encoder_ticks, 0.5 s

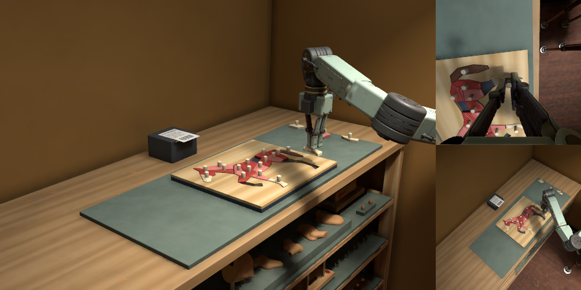R joints -83 106 72 113 68 100 63, 609 166 98, -1 -1 -100, -99 12 1, 9. Torso joints 586. Base. Camera -118 1448 617, 61 -71 -34, -76 -65 0
1101,3252,2872,3332,2819,3183,2760,9,586,0,0,2048

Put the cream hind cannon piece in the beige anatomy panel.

1084,3245,2882,3334,2834,3174,2784,0,587,0,0,2048
